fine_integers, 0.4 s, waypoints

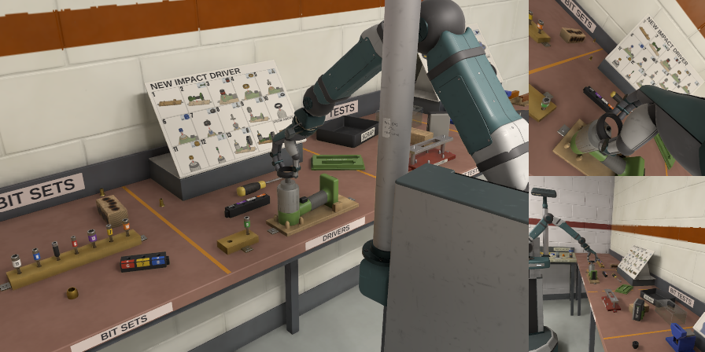R 132 613 170, 1 1 -100, 13 99 1, 51, tips 15 11 124, 21 77 126, 4 76 125. Base. Camera -758 -259 690, 62 67 -40, 72 -69 -4
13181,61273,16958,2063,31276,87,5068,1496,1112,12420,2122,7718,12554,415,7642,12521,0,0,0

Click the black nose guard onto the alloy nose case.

13138,61267,15258,1904,31149,-48,3601,1504,1641,12462,2104,7492,12577,420,7396,12462,1,0,5
